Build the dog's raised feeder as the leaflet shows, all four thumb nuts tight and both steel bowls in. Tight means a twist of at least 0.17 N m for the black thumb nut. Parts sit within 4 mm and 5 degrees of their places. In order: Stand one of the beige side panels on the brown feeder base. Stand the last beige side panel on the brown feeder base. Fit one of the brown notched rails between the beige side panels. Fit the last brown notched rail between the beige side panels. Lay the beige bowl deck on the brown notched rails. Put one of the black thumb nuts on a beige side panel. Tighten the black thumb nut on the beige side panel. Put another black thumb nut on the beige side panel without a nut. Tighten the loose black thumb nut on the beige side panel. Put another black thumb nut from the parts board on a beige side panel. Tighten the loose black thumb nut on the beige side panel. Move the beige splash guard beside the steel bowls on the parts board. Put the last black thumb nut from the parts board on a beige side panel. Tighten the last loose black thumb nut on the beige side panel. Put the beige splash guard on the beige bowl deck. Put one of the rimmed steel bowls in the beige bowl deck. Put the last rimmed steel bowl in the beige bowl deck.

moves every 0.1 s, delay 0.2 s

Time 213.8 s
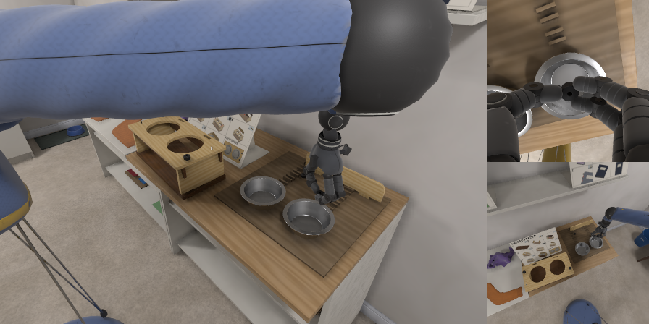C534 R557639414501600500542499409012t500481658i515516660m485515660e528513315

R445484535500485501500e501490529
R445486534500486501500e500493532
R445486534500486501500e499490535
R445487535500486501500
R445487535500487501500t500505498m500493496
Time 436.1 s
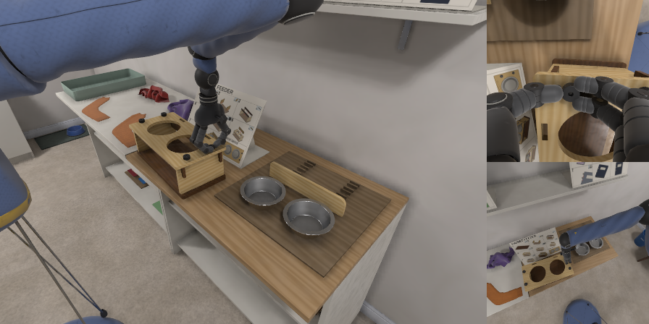C534 R473632469501600501418501443013t500482657i515517659m485517659e519501382

R499498498500549500500e503511496
R499498498501549500500
R498498498501549500500e503511495
R498498498500549500500
R498498498500549500500e503510496
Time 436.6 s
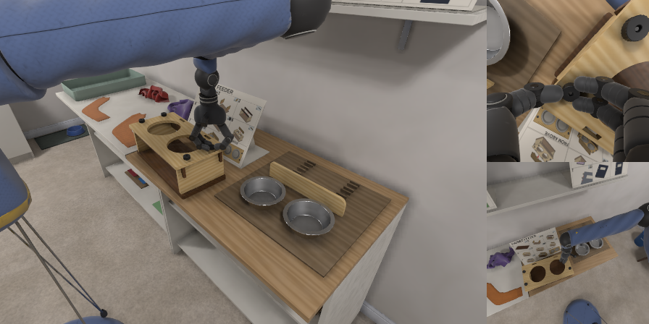C534 R473632468501600501404501530013t500482657i515517659m485517660e520507379

R497498499500549500500
R497498499500550501500e502510497
R497498499501549501500
R497498499501549500500
R497498499500549500500e501509499
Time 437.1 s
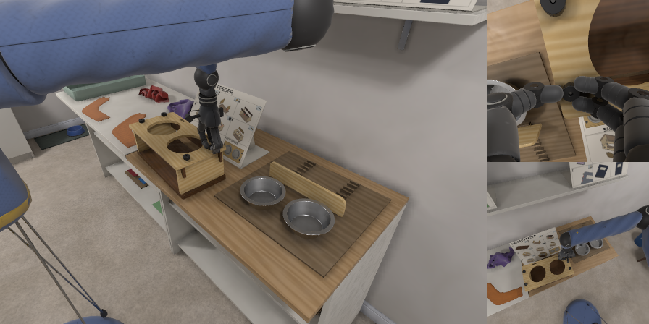C534 R473632468500600500465500594013t500482657i515517659m485517660e521512378

R497498500500549500500
R497498500500549500500
R497498500501545500500t500503499i500497499m500497499e501506498
R498498500501531500500t500501500i500499500m500499500e499493501
R498498500500517500500t500499500i500501500m500501500e498486503
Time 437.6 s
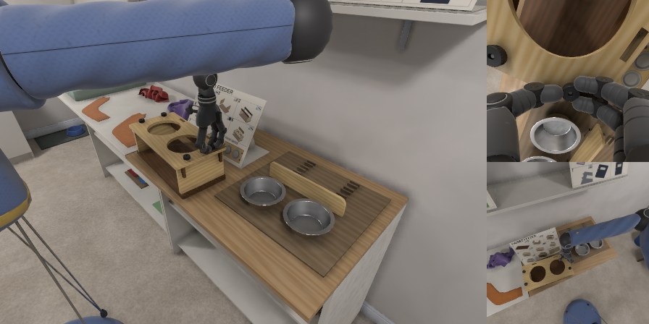C534 R472633468501600500551500586013t500482657i515517659m485517660e522517377

R498498500500507500500t500497500i500503500m500503500
Rt500496500i500504500m500504500
Rt500495500i500505500m500504500
Ri500504500m500504500
R499499500500497500500m500502500
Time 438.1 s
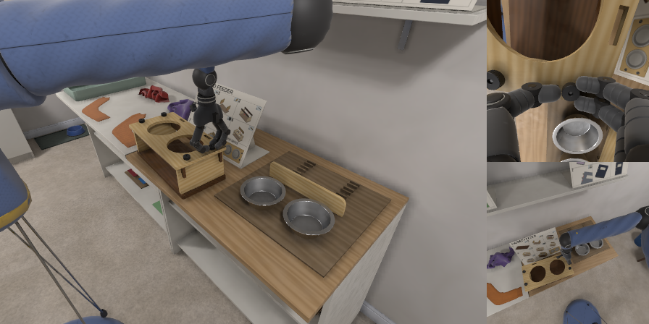C534 R472632468501600500569499572020t500479658i515520660m485521660e521513378

R499499500500482500500t500499501
R499499499500463500500t500499501e500494499
R499499499500453500500
R500498499500451499500
R500498499499451499500e499492501
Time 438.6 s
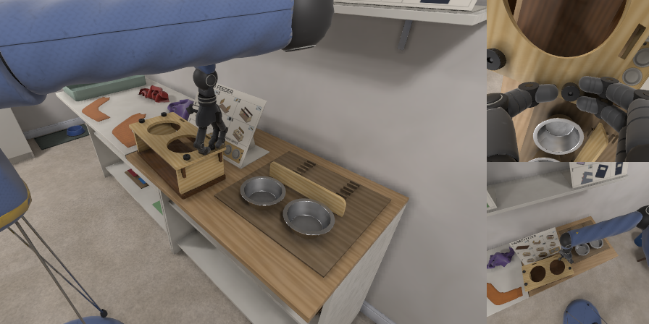C534 R472632468500600501539499592026t500475659i515524660m485523660e521512378

R500498500499451500500
R500499500499451500500e498489502
R501499500500451500500
R500498501500451499500
R500499500500451499500e497492504
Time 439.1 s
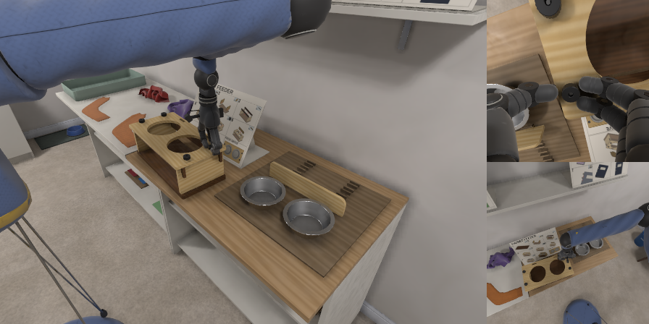C534 R473633468501600500452500588026t500475659i515524660m485523660e520507379

R500498501500451500500
R499498502500452500500e497489503
R498499501500451500500
R498498502500450499500
R499498501500451499500e496491505
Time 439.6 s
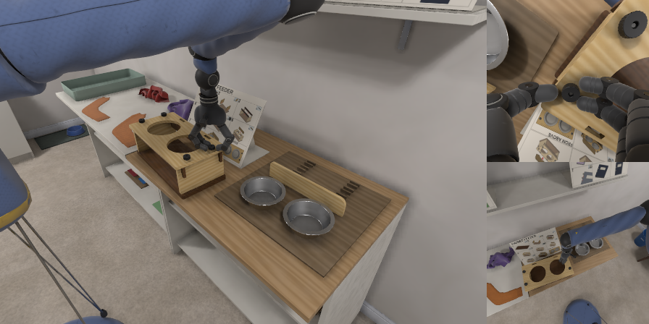C534 R473633468500600501402500517026t500475659i515524660m485523660e519501381

R499498501499451499500
R498498501499451500500
R497499501500451500500e495490506
R497499501500451500500
R497498501500450500500
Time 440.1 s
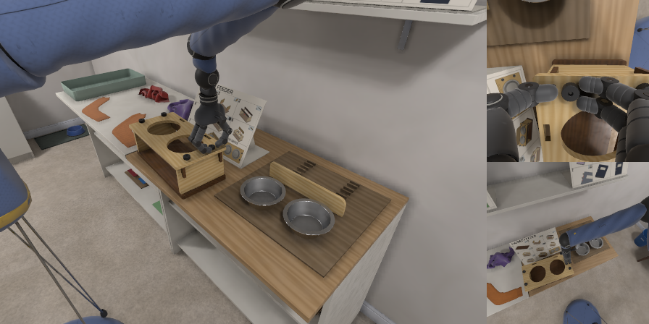C534 R473632469500600500425500433026t500475659i515524660m485523660e517495384

R497498500500449500500e495489505
R497499499500449499500
R497498500500449499500
R497498499500449500500e494488505
R497498499500448500500
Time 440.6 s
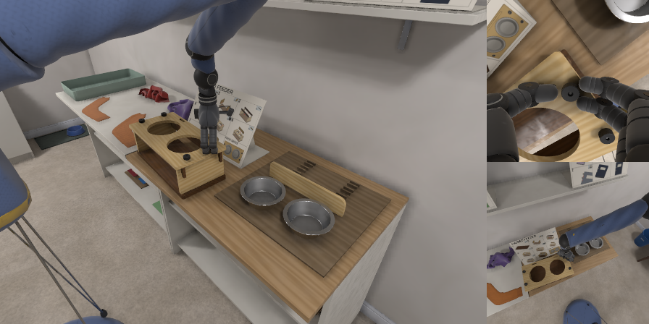C534 R472633469501600500509500400026t500475659i515524660m485523660e514488387

R497498499500449500500
R497499498500449500500e493487505
R498498498500449500500
R497498498500449499500
R498499498500449499500
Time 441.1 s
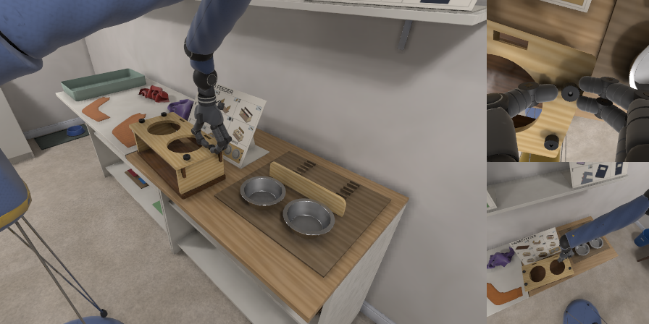C534 R472632469500600501586500449026t500475659i515524660m485523660e510481390

R499498498499449500500e491487507
R499498498499454500500t500505500i500495500m500495500
R499498499500469500500e502503499
R499499499500484500500t500505500i500495500m500495500e510514493
Rt500503500i500495500m500499500
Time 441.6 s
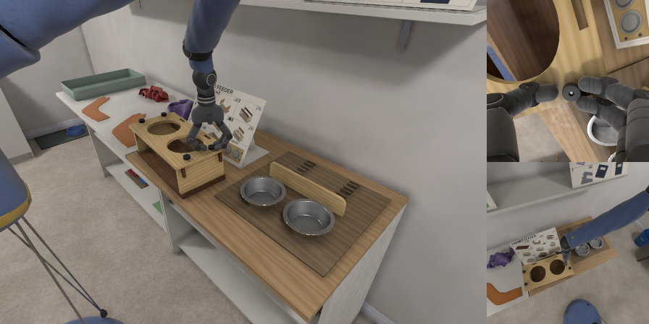C534 R471632468501600500594499534022t500477659i515522660m485521660e505473393

R499499500t500503500i500501500m500501500
Rt500503500i500501500
Rt500502497i500496498m500496498
Rt500507495i500491496m500491496
R499499500500501500500t500507495i500490496m500490496
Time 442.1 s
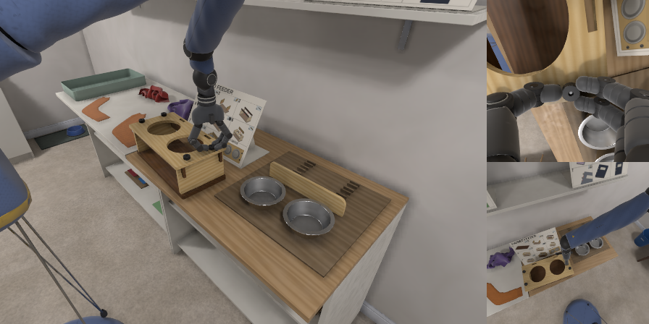C534 R471632468500600500591499541016t500482659i515520660m485520660e507476392

R498499500500516500500e515527489
R497498501500535500500t500509496i500491497m500492497e525546481
R499498501501547500500t500509495i500491496m500491496
R499498501501550500500t500511494i500490495m500490495
R498498501500550500500t500513492i500489494m500489495
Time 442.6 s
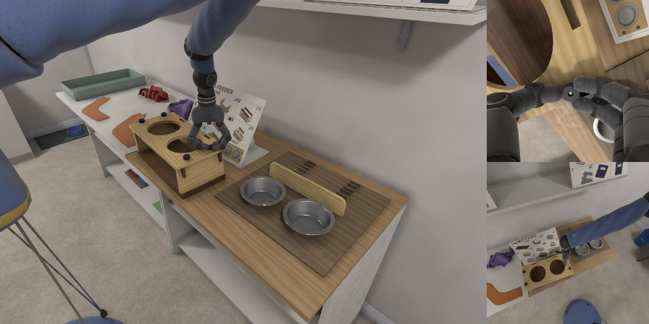C534 R471633468500600500600500509011t500482658i515516659m485516659e512485387

R498498501500550500500i500488494
R499498501500550500500
R499498501500550500500e505513496
R500498501500550500500
R500498501500549500500
